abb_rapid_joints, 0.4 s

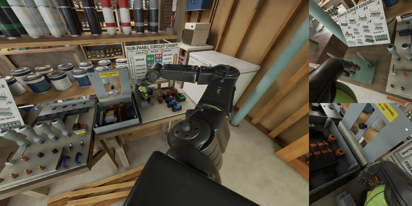R joints 60 101 -63 107 81 -51 24, 406 -522 949, 1 1 -100, 98 -20 0, 46, tips 15 16 124, 24 77 125, 6 77 125, -10 41 66, -22 40 59. L joints 101 30 -68 84 67 -96 49, 574 138 1145, 0 0 -100, -100 0 0, 96, tips 15 12 123, 21 -106 124, 4 -106 125, -13 -107 122, -28 -104 102. Torso joints 377. Base. Head -61 40. Camera 63 -76 1355, 37 -67 -64, -88 -48 0
T_ROB_R: MoveAbsJ [59.9,101.4,-63.1,107.4,80.6,-50.6,24.3], vmax, fine, tool0;
T_ROB_R: g_MoveTo 46.4;
T_ROB_R: Set_thumb [14.5,15.8,124.2];
T_ROB_R: Set_index [23.7,77.1,125.4];
T_ROB_R: Set_middle [6.3,77.3,125.2];
T_ROB_R: Set_ring [-10.1,40.6,65.8];
T_ROB_R: Set_little [-21.8,39.9,58.5];
T_ROB_L: MoveAbsJ [101.5,30.0,-67.7,84.2,67.3,-96.1,48.8], vmax, fine, tool0;
T_ROB_L: g_MoveTo 96.0;
T_ROB_L: Set_thumb [15.0,12.0,123.1];
T_ROB_L: Set_index [21.1,-105.6,124.2];
T_ROB_L: Set_middle [4.0,-106.2,125.3];
T_ROB_L: Set_ring [-12.6,-106.9,121.5];
T_ROB_L: Set_little [-28.2,-104.4,102.2];
Set_torso [376.7];
Set_base [0.0,0.0,0.0];
Set_head [-61.1,39.9];

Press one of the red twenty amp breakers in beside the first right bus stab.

T_ROB_R: MoveAbsJ [58.8,109.5,-68.0,103.9,70.3,-52.7,49.7], vmax, fine, tool0;
T_ROB_R: g_MoveTo 46.7;
T_ROB_R: Set_thumb [14.6,15.6,124.2];
T_ROB_R: Set_index [23.7,77.3,125.4];
T_ROB_R: Set_middle [6.3,77.4,125.2];
T_ROB_R: Set_ring [-9.9,40.3,65.4];
T_ROB_R: Set_little [-21.4,38.9,59.3];
T_ROB_L: MoveAbsJ [101.5,29.9,-67.7,84.0,67.2,-96.0,48.7], vmax, fine, tool0;
Set_base [-0.2,-0.1,0.0];
